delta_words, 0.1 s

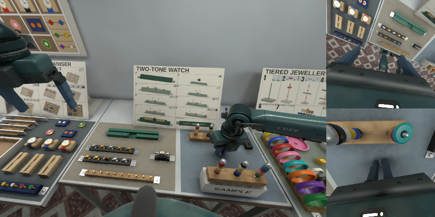R 238 478 287, 1 100 0, 99 -1 12, 13. L -300 203 257, 0 100 1, 99 0 11, 110. Base. Camera 492, 0 64 77, 100 0 0

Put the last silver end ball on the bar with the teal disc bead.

R up 3 ccw 1 close 13 B500500500
